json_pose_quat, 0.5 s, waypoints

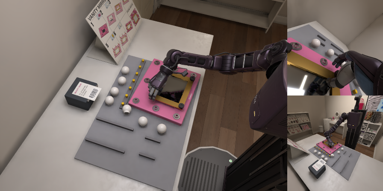R 481 -97 63, 8 24 -97, 34 90 26, 38, tips 13 14 104, 20 65 106, 5 65 105, -9 34 55, -18 33 50. Base. Camera 374 517 943, 15 -55 -82, -95 -32 4
{"arm": {"position": [0.481, -0.097, 0.063], "rotation": [0.018, 0.177, 0.976, 0.128], "gripper": 0.038, "thumb": [0.013, 0.014, 0.104], "index": [0.020, 0.065, 0.106], "middle": [0.005, 0.065, 0.105], "ring": [-0.009, 0.034, 0.055], "little": [-0.018, 0.033, 0.050]}, "base": [0.000, 0.000, 0.000]}

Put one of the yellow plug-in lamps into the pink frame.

{"arm": {"position": [0.485, -0.099, 0.104], "rotation": [0.022, 0.180, 0.975, 0.131], "thumb": [0.013, 0.014, 0.105], "index": [0.020, 0.065, 0.105], "little": [-0.017, 0.033, 0.049]}}
